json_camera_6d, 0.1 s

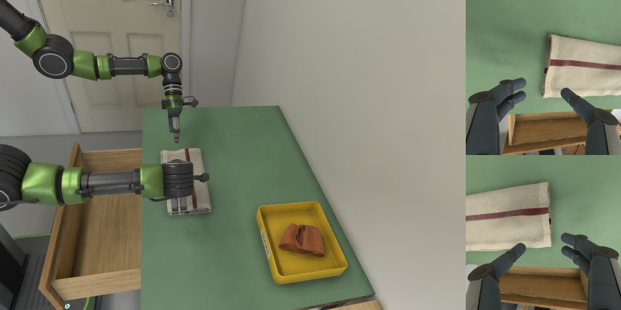R -163 127 886, -12 58 80, 17 81 -56, 55, tips 0 -37 145, 12 36 146, -12 36 146. L -210 -80 1081, -7 82 56, 25 56 -79, 55, tips 0 36 146, 12 -35 146, -12 -35 146. Base. Camera 1664, 12 -70 -70
{"right": {"position": [-0.163, 0.127, 0.886], "rotation": [0.979, -0.066, 0.195, 0.167, 0.810, -0.563], "gripper": 0.055, "thumb": [0.000, -0.037, 0.145], "index": [0.012, 0.036, 0.146], "middle": [-0.012, 0.036, 0.146]}, "left": {"position": [-0.210, -0.080, 1.081], "rotation": [0.966, -0.087, 0.243, 0.249, 0.560, -0.790], "gripper": 0.055, "thumb": [0.000, 0.036, 0.146], "index": [0.012, -0.035, 0.146], "middle": [-0.012, -0.035, 0.146]}, "base": [0.000, 0.000, 0.000]}

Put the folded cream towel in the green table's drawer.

{"right": {"position": [-0.141, 0.139, 0.909], "rotation": [0.981, -0.045, 0.190, 0.143, 0.830, -0.538], "gripper": 0.055, "thumb": [0.000, -0.036, 0.145], "index": [0.012, 0.036, 0.147], "middle": [-0.012, 0.036, 0.147]}, "left": {"position": [-0.193, -0.044, 1.089], "rotation": [0.966, -0.090, 0.241, 0.250, 0.560, -0.790], "gripper": 0.055, "thumb": [0.000, 0.037, 0.146], "index": [0.012, -0.035, 0.146], "middle": [-0.012, -0.035, 0.146]}, "base": [0.000, 0.000, 0.000]}
